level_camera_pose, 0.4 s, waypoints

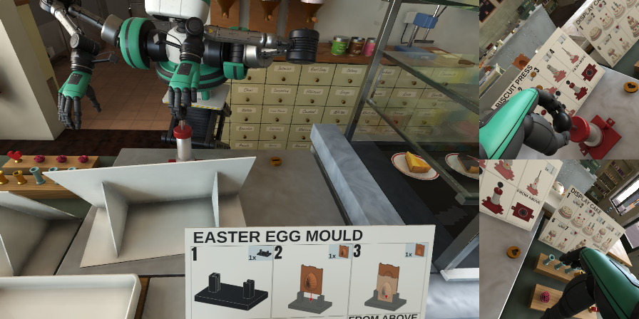R -474 433 767, 0 100 0, -17 0 -99, 96, tips 15 -12 123, 21 106 124, 4 106 125, -13 107 122, -28 104 102. L -151 361 699, 0 100 1, 20 -1 98, 28, tips 15 -26 124, 24 -71 125, 6 -69 125, -10 -42 56, -22 -42 51. Base. Camera 607, 3 60 80, 100 -5 0
R382608442500600500483500401096t500500500i500500500m500500500r500500500l500500500 L462590425500600501520499598028t500500500i500500500m500500500r500500500l500500500 B500500500

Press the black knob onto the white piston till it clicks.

L462593425500600501520499598014t503473490i498517496m499513495l501500501
